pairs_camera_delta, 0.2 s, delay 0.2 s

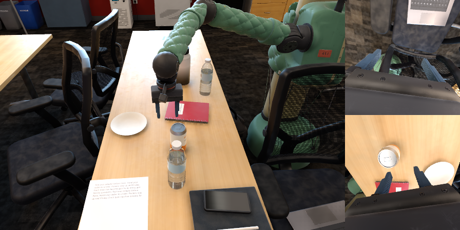R -19 -4 910, 1 77 63, -99 8 -8, 59. L 789 24 893, 1 78 63, -100 3 -2, 110. Camera 737, -1 -78 -63

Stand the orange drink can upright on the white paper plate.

R: position x=+38 y=+19 z=-19 rotation rx=-0.4 ry=-4.5 rz=-3.6 grip=+51 | L: position x=+0 y=+0 z=+0 rotation rx=-0.1 ry=+0.0 rz=+0.1
